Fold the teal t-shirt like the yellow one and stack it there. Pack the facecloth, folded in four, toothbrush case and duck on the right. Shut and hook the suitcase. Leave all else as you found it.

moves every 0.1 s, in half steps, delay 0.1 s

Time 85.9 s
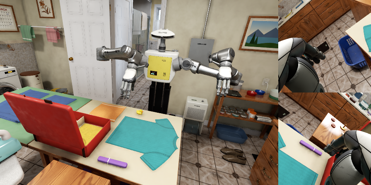C523 R490594459500600500468500405104t509490633i525612635m507613635r489613631e432549541 L626584458500600500532500595103t509510633i525388635m506387635r489387631e692583527

R499546504e501552497 L499546503e499548496
R499542504e501548497 L497540503e498544494
R499534503e503542497 L499532504e498538494
R499522503e503532497 L499522504e498526494
R499512503e503522497 L499512503e499516496
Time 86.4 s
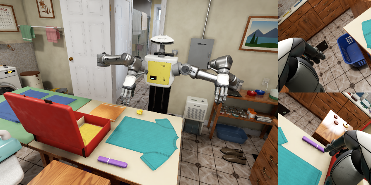C523 R490604459500600500468500405104t509490633i525612635m507613635r489613631e432560541 L626594458500600500532500595103t509510633i525388635m506387635r489387631e692594527

hold
hold
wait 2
R499500504
R502502506501500496500
R510504509501500489500 L499498504
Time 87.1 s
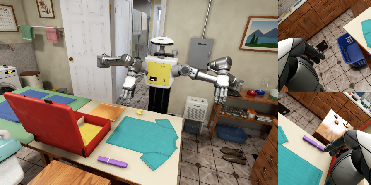C523 R490605460502600501468501405104t509490633i525612635m507613635r489613631e432561541 L626594457500600500532500595103t509510633i525388635m506387635r489387631e692594527

R522508516502502482500e495506504
R533512522505502473500e493512504
R543512527509504463500e488518508
R552510535511506452500e485522512
R559504541514508442500e481522517
